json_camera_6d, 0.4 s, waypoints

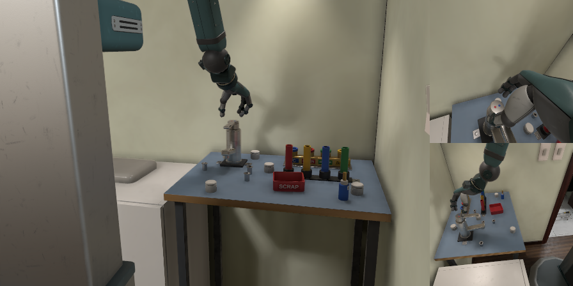R 56 -102 1238, -20 76 62, 88 -13 45, 52, tips 15 13 124, 21 80 125, 4 81 125. Base. Camera 1231, -3 -97 -24
{"arm": {"position": [0.056, -0.102, 1.238], "rotation": [-0.428, -0.633, 0.645, 0.882, -0.134, 0.453], "gripper": 0.052, "thumb": [0.015, 0.013, 0.124], "index": [0.021, 0.080, 0.125], "middle": [0.004, 0.081, 0.125]}, "base": [0.000, 0.000, 0.000]}

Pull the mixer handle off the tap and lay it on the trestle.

{"arm": {"position": [0.063, -0.068, 1.248], "rotation": [-0.425, -0.638, 0.642, 0.883, -0.136, 0.450], "gripper": 0.052, "thumb": [0.015, 0.013, 0.124], "index": [0.021, 0.081, 0.125], "middle": [0.004, 0.080, 0.125]}, "base": [0.000, 0.000, 0.000]}
